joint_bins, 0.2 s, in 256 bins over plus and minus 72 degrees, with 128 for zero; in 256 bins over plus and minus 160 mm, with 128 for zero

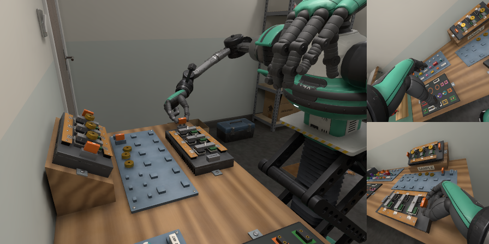R joints 85 99 -99 121 144 -24 -8, 430 -250 68, -2 81 -59, 100 1 -1, 14, tips 14 26 124, 16 66 126, 7 44 65, -10 42 57, -22 41 52. L joints 127 71 -78 122 90 -95 50, 431 242 319, 0 0 -100, -100 0 0, 96, tips 15 12 123, 21 -106 124, 4 -106 125, -13 -107 122, -28 -104 102. Torso joints 224. Base. Camera 736 500 387, -36 -85 -38, -92 39 0

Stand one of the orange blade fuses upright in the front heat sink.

128 128 128 128 128 128 127 0 128 128 128 128 128 128 128 128 128 128 128 128 128 128 128 128 128 128 128 128 128 128 255 128 128 128 128 128 128 128 128 128 128 128 128 128 128 128 128 128 128 128
